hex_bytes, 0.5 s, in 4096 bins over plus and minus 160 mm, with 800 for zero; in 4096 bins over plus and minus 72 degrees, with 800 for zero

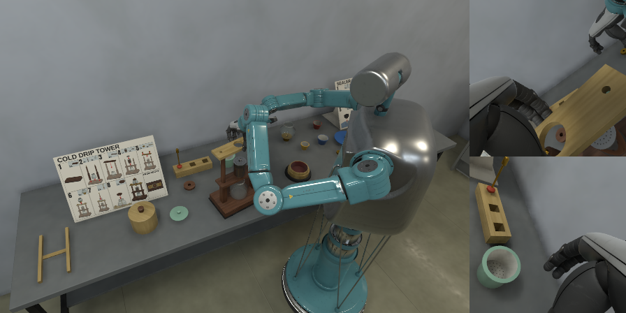R 77 908 1225, 0 100 0, -89 0 46, 75, tips 15 2 125, 21 91 126, 4 91 125. L 28 734 927, 0 100 0, 59 0 -81, 53, tips 15 -12 124, 21 -80 126, 4 -80 125. Base. Camera 1104, 1 65 76, 100 -2 0

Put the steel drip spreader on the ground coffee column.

6F281389E8078028063848008008008008008008008008009576BD9668097FD83699D800800800800800800800800800800800800
